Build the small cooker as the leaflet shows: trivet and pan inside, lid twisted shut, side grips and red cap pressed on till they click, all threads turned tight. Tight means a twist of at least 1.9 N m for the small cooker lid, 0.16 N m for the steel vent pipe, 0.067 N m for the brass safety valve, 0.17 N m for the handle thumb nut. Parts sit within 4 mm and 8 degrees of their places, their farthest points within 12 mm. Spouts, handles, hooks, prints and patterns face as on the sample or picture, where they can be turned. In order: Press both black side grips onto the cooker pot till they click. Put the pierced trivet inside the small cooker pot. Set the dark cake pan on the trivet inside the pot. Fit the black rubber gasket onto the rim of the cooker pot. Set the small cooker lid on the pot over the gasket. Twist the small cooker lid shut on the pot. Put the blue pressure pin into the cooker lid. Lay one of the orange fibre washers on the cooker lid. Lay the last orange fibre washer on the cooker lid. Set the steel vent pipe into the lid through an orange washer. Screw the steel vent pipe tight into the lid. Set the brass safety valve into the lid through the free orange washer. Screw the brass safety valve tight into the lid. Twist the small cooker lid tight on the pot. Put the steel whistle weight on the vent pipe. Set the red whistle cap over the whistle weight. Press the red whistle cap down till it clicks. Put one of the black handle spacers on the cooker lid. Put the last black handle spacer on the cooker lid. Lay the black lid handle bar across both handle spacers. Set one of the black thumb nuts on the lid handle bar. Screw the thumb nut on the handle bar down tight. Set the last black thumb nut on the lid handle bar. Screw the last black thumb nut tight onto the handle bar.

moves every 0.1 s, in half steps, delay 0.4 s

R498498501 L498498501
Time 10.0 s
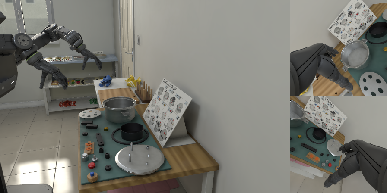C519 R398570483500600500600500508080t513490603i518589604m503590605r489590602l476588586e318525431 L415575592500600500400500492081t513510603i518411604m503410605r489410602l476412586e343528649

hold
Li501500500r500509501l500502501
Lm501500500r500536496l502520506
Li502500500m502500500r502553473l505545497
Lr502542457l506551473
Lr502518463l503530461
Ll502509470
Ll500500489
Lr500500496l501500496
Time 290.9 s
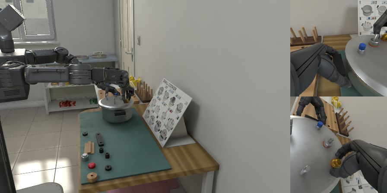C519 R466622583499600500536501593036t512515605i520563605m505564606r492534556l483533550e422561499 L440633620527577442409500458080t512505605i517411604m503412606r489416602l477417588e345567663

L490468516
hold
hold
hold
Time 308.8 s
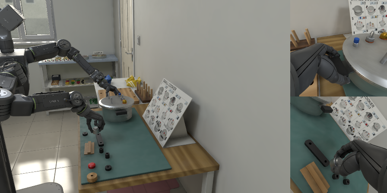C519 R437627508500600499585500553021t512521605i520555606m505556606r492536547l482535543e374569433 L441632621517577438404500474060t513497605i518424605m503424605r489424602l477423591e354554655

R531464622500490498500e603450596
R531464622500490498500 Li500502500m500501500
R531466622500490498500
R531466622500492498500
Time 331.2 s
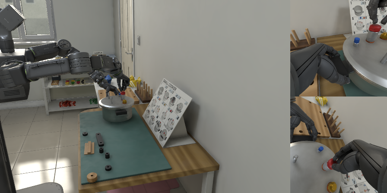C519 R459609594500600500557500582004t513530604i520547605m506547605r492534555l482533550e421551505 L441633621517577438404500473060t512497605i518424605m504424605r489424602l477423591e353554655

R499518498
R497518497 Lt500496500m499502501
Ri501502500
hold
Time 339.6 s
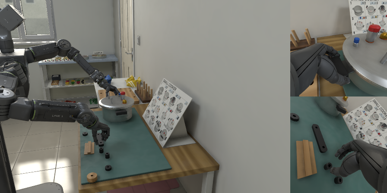C519 R442639488500600500557500582030t512518605i520561606m505561605r492534556l483533550e371570431 L441633621517577438404500474060t513497604i518424605m504424605r489424602l477423591e354554655

R498520500
Lm500501500
R498502501
Rt500505500i500496500m500497500 Lt500494501
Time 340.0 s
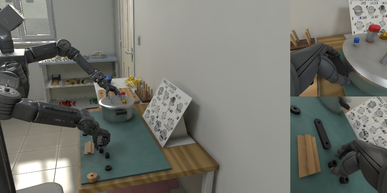C519 R442646488500600500558500582030t512518605i520561606m505561605r492534556l483533550e374568433 L441633621517577438404500474060t513497604i518424605m504424605r489424602l477423591e354554655

Rt500507500i500494500m500495500 Li500503501
Rt500507500i500494500m500495500
Rt500506500i500494500m500495500
Rt500506500i500494500m500495500
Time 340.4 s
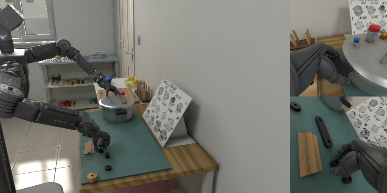C519 R442647488500600500558500582028t512519605i520560606m505561605r492534556l483533550e375568433 L441633621517577438404500474060t513497604i518424605m504424605r489424602l477423591e354554655

Rt500506500i500494500m500495500
Rt500503499i500498499m500499500
Rt501508497i499497498m500498498r500500499l500500499
Rt502512496i499495498m500496498r500500497l500500498 Li500503500
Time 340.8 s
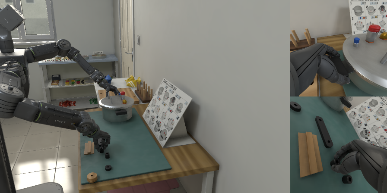C519 R442647488500600500557500582014t512526605i520553606m505555605r492534556l483533550e375568433 L441632621517577438404500474060t513497605i518424606m504424605r489424602l477423591e354554655

R498498500t502514495i499494498m500494497
Rt501512496i499493498r500500497l500500498
Rl500500498 Lt501494500
Rm499494498r500500498
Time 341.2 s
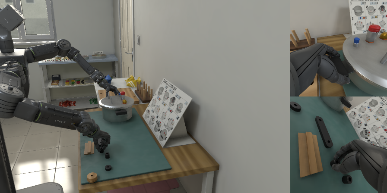C519 R442647488500600500557500582012t513528605i520552605m506554605r492534554l483533549e375568433 L441632621517577438404500474060t513497605i518424606m504424605r489424602l477423591e354554655

Rr500500498l501501498 Li499502499m499502500
hold
Rr500500498l500500498 Lt500495500
hold
R497488503
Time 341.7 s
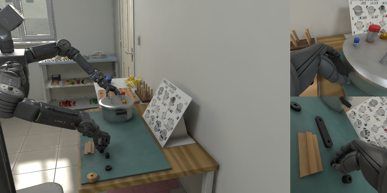C519 R442647488500600500557500582011t512528604i520551605m505554605r492533551l483533546e375568433 L441632621517577438404500474060t513497605i517424605m503424605r489424602l477423591e354554655

R498468510r500501498l500501499 Li500503501m501501501
R495448530
R494434560
R493430591 Li501503500
R493432611r499501499l500501499 Lm500502499
R492436621
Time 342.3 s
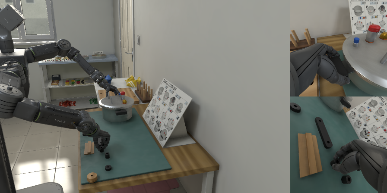C519 R442645489500600500558500582011t512528604i520551605m505554605r492534548l482534544e374568433 L441633621517577438404500474061t512497604i517424605m503424606r489424602l477423591e354554655

R491440625
R491442627 Lt501494500
R490444629
R490444631e585474567 Li499502501
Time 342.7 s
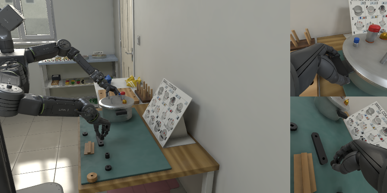C519 R441634503500600500557500582011t512528604i520551605m505554605r492535547l482535543e379566435 L441633621517577438404500474060t512497604i518424605m503424606r489424602l477423591e354554655

R490446631e589468578
R490450631e587464586
R490452631e583466595 Li500503500
R490452631e577466602
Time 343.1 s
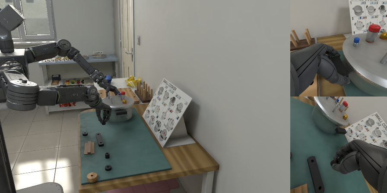C519 R440623527500600500557500582011t512528604i520551605m505554605r491535547l482535543e393564444 L441633621517577438404500474060t513497604i518424605m503424605r489424602l477423591e354554655

R490454631e569466609
R490456633 Lt500494501
R490458633
R489460635
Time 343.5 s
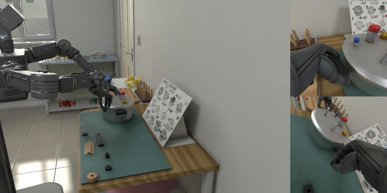C519 R439615549500600499557500582011t512528604i520551605m505554605r491535547l482535543e407558459 L441633621517577438404500474060t513497604i518424606m503424605r489424602l477423591e353554655

R489466635 Li500502500
R490474631e527482630
R491484627e518486625
R492500607
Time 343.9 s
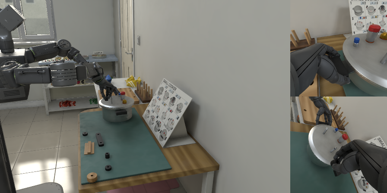C519 R438609569500600499558501582011t512528604i520551605m505554605r491535547l482535543e417553478 L441633621517577438404500474060t513498605i518425606m503424605r489424602l477423591e353554655

R493518574 Lm500501500
R496524542
R498518516 Lt500494500
hold
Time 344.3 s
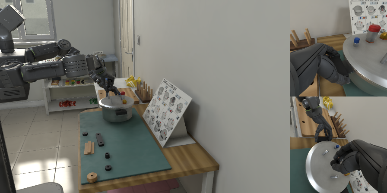C519 R437605591500600499557501582011t512528604i520551605m505554605r491535547l482535543e420550499 L441633621517577438404500474060t513497605i518424605m503424605r489424602l477423591e353554655

hold
Lt499494500
hold
hold
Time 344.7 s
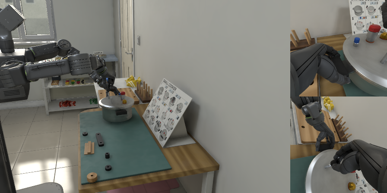C519 R436608599500600500558500582011t512528604i520551605m505554605r491535547l482535543e421552505 L441633621517577438404500474060t513497605i518424605m503424605r489424602l477423591e353554655

hold
R499500498
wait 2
R499500496
R499500496502500500500
R499502496502500499500 Li499503500
R499506496
R499508498
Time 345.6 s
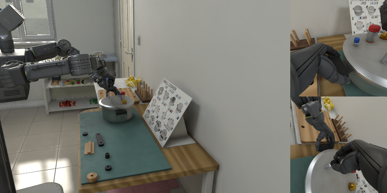C519 R436608599500600500557500582011t512528604i520551605m505554605r491535547l482535543e421552504 L441633621517577438404500474060t513497605i518424605m503424605r489424602l477423591e353554655

R499512498
R498512500
R498514500
R498514500
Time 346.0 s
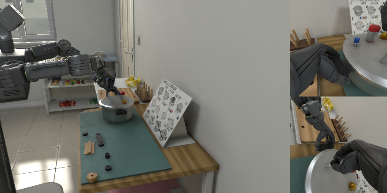C519 R437609598501600501557499582011t512528604i520551605m505554605r491535547l482535543e421553504 L441633621517577438404500474060t513497605i517424605m503424605r489424602l477423591e353554655

R499514498 Lt499494500
R499514498
R499514498
R498514500 Li500502499
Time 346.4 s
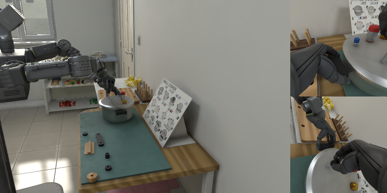C519 R437611598501600501557499582011t512528604i520551605m505554605r491535547l482535543e421554504 L441633621517577438404500474060t513497605i517424605m503424605r489424602l477423591e353554655

R498514500t500511497i498492498m501494498r500501500
R498512500
R499512498
R499514498 Li500502501
